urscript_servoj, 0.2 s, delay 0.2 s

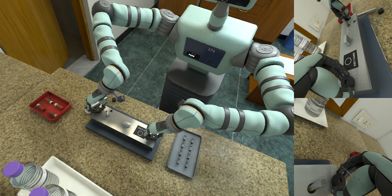R joints 113 67 -99 102 94 -94 135, 625 -260 80, 0 1 -100, 74 -68 -1, 21, tips 12 23 104, 20 56 105, 5 56 105. L joints 100 47 -73 93 96 -62 35, 596 2 82, 0 2 -100, -59 80 2, 22, tips 12 -23 104, 20 -58 105, 5 -57 105. Torso joints 118. Base. Camera 852 72 646, -56 -27 -79, -52 85 8
servoj([1.9701, 1.1722, -1.7247, 1.7724, 1.6338, -1.6435, 2.3590]) # right
rq_move(188) # right
set_thumb([0.012, 0.023, 0.104]) # right
set_index([0.020, 0.056, 0.105]) # right
set_middle([0.005, 0.056, 0.105]) # right
servoj([1.7395, 0.8224, -1.2827, 1.6309, 1.6812, -1.0879, 0.6041]) # left
rq_move(187) # left
set_thumb([0.012, -0.023, 0.104]) # left
set_index([0.020, -0.058, 0.105]) # left
set_middle([0.005, -0.057, 0.105]) # left
set_torso([0.118])
set_base([0.000, 0.000, 0.0000])

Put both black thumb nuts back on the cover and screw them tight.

servoj([2.1160, 0.9595, -1.9367, 1.5346, 2.0502, -1.8836, 2.8924]) # right
rq_move(183) # right
set_thumb([0.011, 0.021, 0.104]) # right
set_index([0.020, 0.058, 0.105]) # right
set_middle([0.005, 0.058, 0.105]) # right
servoj([1.6593, 0.7296, -1.1251, 1.3724, 2.1759, -1.2803, -0.2578]) # left
rq_move(180) # left
set_thumb([0.013, -0.021, 0.104]) # left
set_index([0.020, -0.059, 0.105]) # left
set_middle([0.005, -0.058, 0.105]) # left
set_base([0.000, 0.000, 0.0005])
